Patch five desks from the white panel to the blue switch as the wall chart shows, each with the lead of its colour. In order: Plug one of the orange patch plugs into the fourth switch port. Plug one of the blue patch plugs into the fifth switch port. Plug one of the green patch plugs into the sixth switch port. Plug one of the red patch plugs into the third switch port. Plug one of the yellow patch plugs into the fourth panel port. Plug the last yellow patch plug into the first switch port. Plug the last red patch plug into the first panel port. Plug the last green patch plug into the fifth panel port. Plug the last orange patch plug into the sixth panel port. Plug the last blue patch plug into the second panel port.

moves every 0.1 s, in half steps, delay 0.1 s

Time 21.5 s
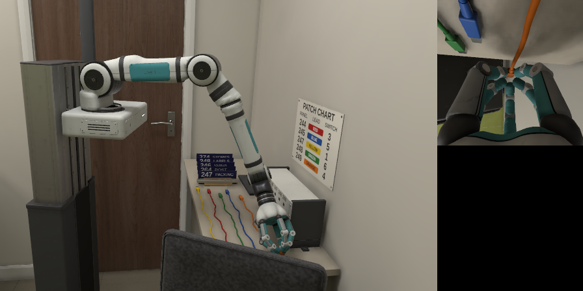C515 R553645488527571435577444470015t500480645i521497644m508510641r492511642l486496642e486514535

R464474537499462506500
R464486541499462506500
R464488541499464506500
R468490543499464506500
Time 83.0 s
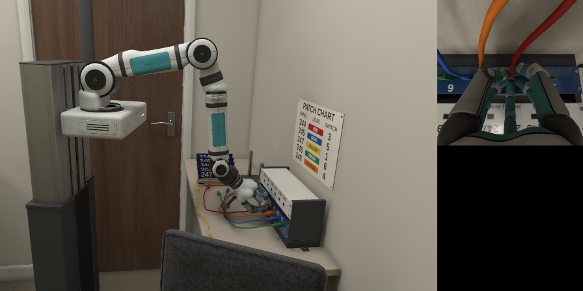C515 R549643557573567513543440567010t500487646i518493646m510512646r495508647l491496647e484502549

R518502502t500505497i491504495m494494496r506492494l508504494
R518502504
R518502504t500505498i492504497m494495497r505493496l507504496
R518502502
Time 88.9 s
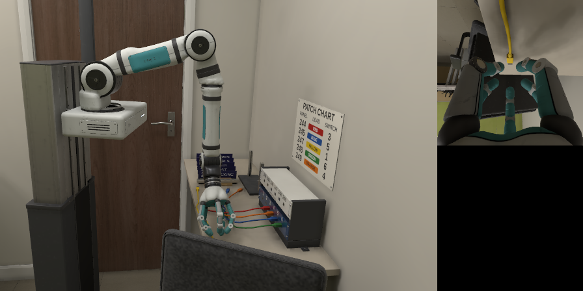C515 R504646509514576437571448453046t500469647i530491647m518525647r482525647l470490647e482495548

R502534480486500497500
R502528484t500502500i498500500m499498500r502498500l502501500
R501516490t500505500i495501500m497496500r504495500l505502500
R498506496t500505500m497496500l505502500
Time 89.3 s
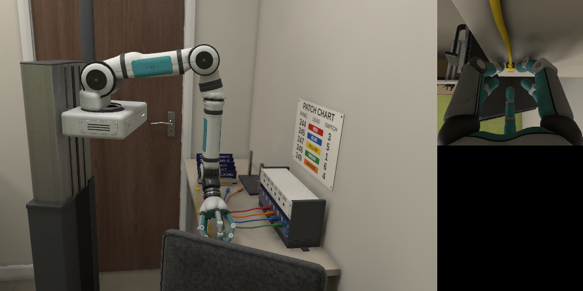C515 R505653506515571431570443457044t500470647i529491647m518524647r482525647l471490647e486506549

R498502498t500505500i495501500m497496500r503495500l505502500
R498502500t500502499i497501499m498497499r502496498l504501499
Rt500507497i491503496m494492496r506491495l510503496
Rt500511495i485505493m491487492r509487492l515505492
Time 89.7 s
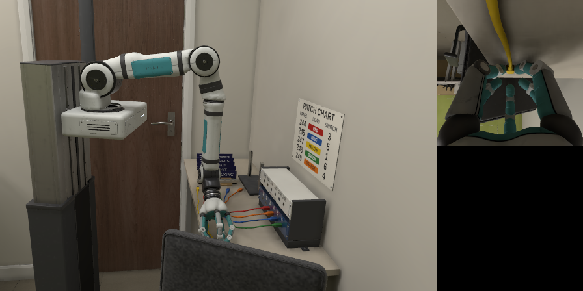C515 R505653506516571431570443457032t500476646i524493646m514520646r486519646l477492647e486507548

Rt500511495i485504492m491487492r509488492l515505492
Ri487501494r506492495
Ri489498496m497497499r503497499l504502499
Rt500506497i489498496r502497499l502502499
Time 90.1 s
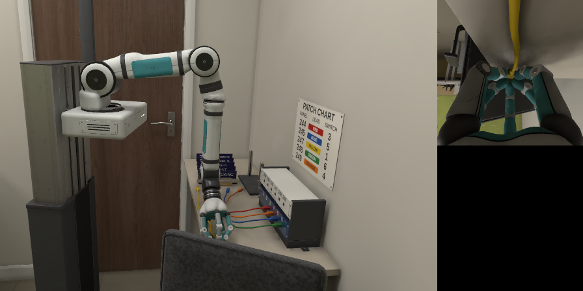C515 R505653506516571431570443457010t500481644i518500643m507508640r494508640l491496640e486508549

R498498498t500507497m498498499l502502499
R498482498500498500500
R500458500500496500500
R506444505500488502500t500507497i488497495m497497498r503496498l503503498
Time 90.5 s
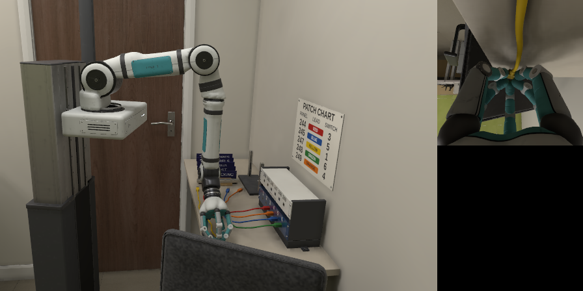C515 R505651506516571431571443458009t500482644i518501643m507508640r494508640l490495640e486506548

R513444507500476504500
R519452510500466504500
R525460513500464504500
R528468517499464506500
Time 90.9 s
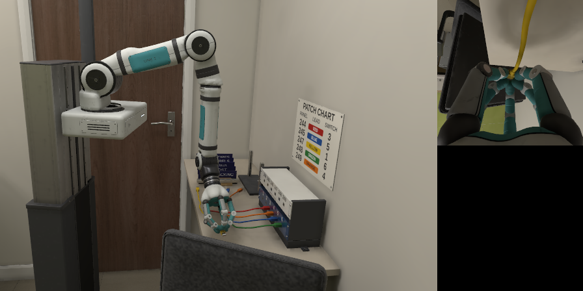C515 R509640508527571435579445473009t500483644i518501643m507508641r494508641l491495640e482495548

R530472517499464506500
R528474519499462506500
R528476521500462504500
R526476525500464504500
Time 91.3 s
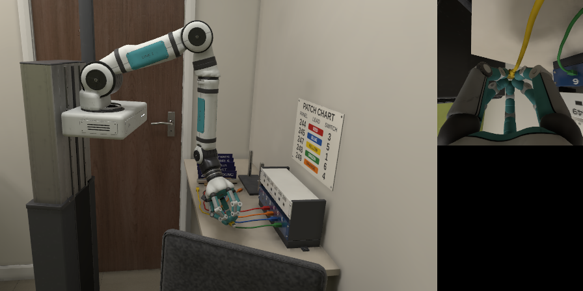C515 R516634513540572444586449496009t500483644i518501643m507508641r494508641l491495640e479488548

R524474524498464504500
R522474526498464504500
R519474528498464504500
R519474532497462506500
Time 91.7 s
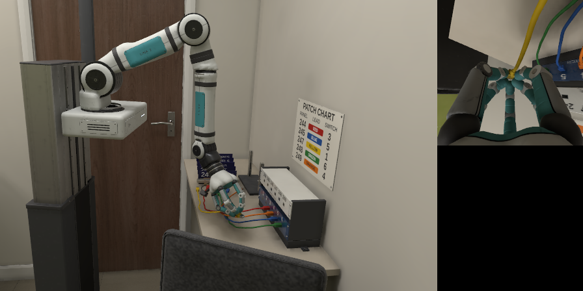C515 R521629519552573455585451519009t500483644i518501643m507508641r494508641l491495640e477483547

R517476534497462506500
R515476532498464504500
R515476532498464504500
R515478534498462504500
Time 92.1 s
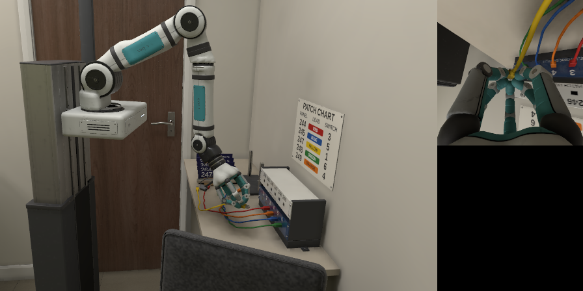C515 R525624526559574468579455543009t500483644i518501643m507508641r494508641l491495640e473478546

R517478536498462504500
R517478534496464504500
R517480534496464502500
R519484534496464502500
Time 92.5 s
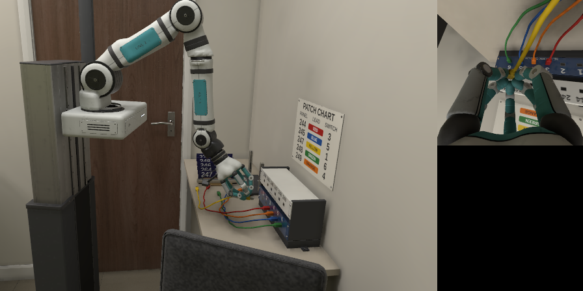C515 R529620535564575483565459564009t500483644i518501643m507508641r494508641l491495640e470473546

R523486532498462502500
R529492531498462502500
R534498525496464502500
R540504522496470502500
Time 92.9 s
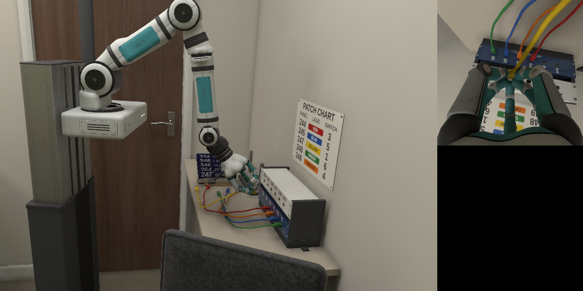C515 R535618542565576498546462580009t500483644i518502643m507508640r494508641l491495640e469472544

R549506517498476502500
R545506512498486502500
R535506508500494500500
R520504504
